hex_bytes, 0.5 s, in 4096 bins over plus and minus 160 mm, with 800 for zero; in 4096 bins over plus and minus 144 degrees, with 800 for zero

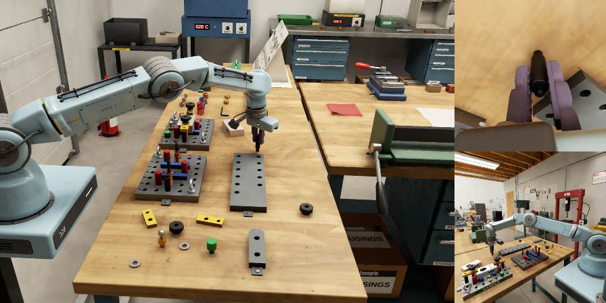R 108 566 1216, 6 100 7, 74 0 -67, 15. Base. Camera 600, 1 45 89, 100 -2 0

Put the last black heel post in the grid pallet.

61D6F55E2800800800DB3800800800
